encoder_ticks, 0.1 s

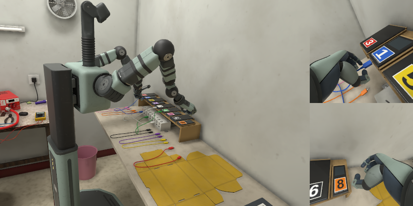R joints 148 33 11 124 35 25 42, 523 -317 200, 40 29 -87, 57 -82 -1, 14, tips 14 21 90, 14 58 92, 6 36 62, -8 34 55. L joints 118 -4 15 92 47 1 83, 590 246 102, 38 -7 -92, -20 -98 -1, 9, tips 14 -24 91, 15 -55 92, 5 -37 62, -8 -34 55. Torso joints 747. Base. Camera -371 -1027 647, 62 71 -33, 77 -64 8
3728,2426,2174,3454,2451,2336,2529,14,14,21,90,14,58,92,6,36,62,-8,34,55,3395,2004,2217,3094,2586,2055,2991,9,14,-24,91,15,-55,92,5,-37,62,-8,-34,55,747,0,0,2048

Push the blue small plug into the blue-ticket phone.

3728,2426,2174,3453,2451,2336,2528,14,15,20,91,14,58,92,6,36,62,-8,34,55,3402,2022,2218,3151,2572,2149,3042,9,14,-24,90,15,-55,91,5,-37,62,-8,-34,55,747,0,0,2048
